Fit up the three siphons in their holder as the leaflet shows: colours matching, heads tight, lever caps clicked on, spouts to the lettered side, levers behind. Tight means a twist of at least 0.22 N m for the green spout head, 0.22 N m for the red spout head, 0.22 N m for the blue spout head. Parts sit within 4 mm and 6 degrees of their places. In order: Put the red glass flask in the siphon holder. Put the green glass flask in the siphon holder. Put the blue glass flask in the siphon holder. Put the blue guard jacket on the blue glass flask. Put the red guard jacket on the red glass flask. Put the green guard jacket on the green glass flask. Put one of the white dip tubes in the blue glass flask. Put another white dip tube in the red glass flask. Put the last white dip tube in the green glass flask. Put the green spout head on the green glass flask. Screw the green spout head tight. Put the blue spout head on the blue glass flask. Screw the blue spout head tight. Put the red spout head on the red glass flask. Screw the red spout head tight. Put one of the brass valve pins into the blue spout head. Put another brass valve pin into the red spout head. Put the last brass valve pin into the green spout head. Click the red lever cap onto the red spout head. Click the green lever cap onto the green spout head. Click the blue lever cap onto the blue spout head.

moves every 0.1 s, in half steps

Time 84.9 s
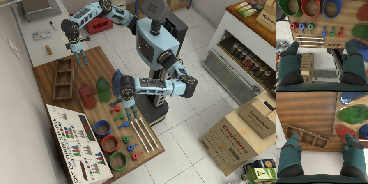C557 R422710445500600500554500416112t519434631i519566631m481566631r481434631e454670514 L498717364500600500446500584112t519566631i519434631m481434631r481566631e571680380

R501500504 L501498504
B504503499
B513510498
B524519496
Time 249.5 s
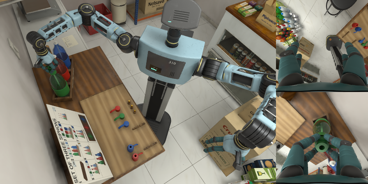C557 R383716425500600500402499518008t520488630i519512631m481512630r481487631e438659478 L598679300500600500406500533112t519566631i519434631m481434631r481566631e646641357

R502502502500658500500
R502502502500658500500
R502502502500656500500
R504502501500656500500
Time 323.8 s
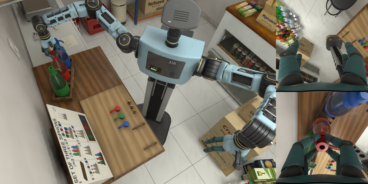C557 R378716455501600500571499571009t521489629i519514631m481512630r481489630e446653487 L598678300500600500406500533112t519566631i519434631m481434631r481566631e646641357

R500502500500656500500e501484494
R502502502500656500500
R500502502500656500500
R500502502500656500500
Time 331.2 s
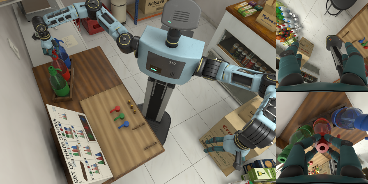C557 R378717455500600501533499595006t520491629i519513630m481514630r481487630e446656488 L598679300500600500406500533112t519566631i519434631m481434631r481566631e646641357

R502504502500660500500
R504504501500660500500e499488496
R504504501500658500500
R504504501500658500500
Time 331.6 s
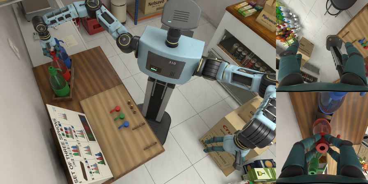C557 R378717455500600500594500534006t520491629i519513630m481514630r481487630e446653488 L598678300500600500406500533112t519566631i519434631m481434631r481566631e646641357

R502504502500658500500
R502504502500660498500e501484492
R502504500500660498500
R504504499500658498500
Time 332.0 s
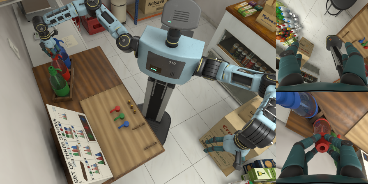C557 R378718456500600499586499449006t520491629i519512630m481514630r481487630e447650486 L598679300500600500406500533112t519566631i519434631m481434631r481566631e646641357

R504504499500658500500
R504504499500658500500e500478490
R502504500500660500500
R502504500498660498500
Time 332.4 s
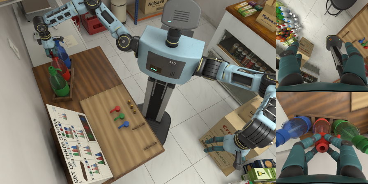C557 R378718456499600500515500401006t520491629i519512630m481514630r481487630e447646485 L598678300500600500406500533112t519566631i519434631m481434631r481566631e646641357

R502504500498658498500e500476484
R502504500498654500500
R502504500500638500500
R502502500500616500500e500482486
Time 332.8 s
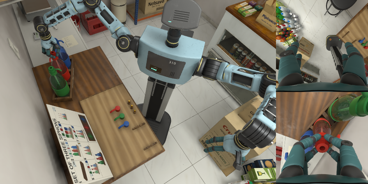C557 R378718456499600500438499422006t520491629i519513630m481514630r481487630e447642482 L598679300500600500406500533112t519566631i519434631m481434631r481566631e646641357

R502502500500578498500
hold
hold
hold
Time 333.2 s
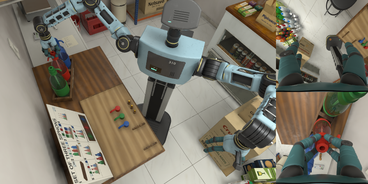C557 R378718455499600500420500440006t520491629i519512630m481514630r481487630e447641481 L598678300500600500406500533112t519566631i519434631m481434631r481566631e646641357

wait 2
Rt499521487i500464475m500463475r500535476
R502500502t499509495i500480489m500478489r500520489
R502498502t499494501i500501499m500499499r500500499
R502496502t499488502i500509501m500507501r500492501
R502492502t499487502i500511501m500509501r500491501
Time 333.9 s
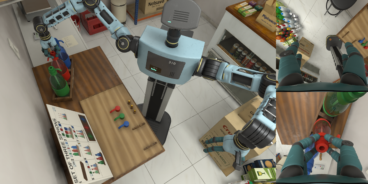C557 R378718455500600500420500440013t519486630i519515630m481515630r481484630e447641481 L598679300500600500406500533112t519566631i519434631m481434631r481566631e646641357

R504484501t499490501i500510501m500509501r500491501
R502470502t499497500m500504500r500496500
R502462502500496502500m500501500r500499500
R502468502500472502500t500502500i500500501m500499500r500501500
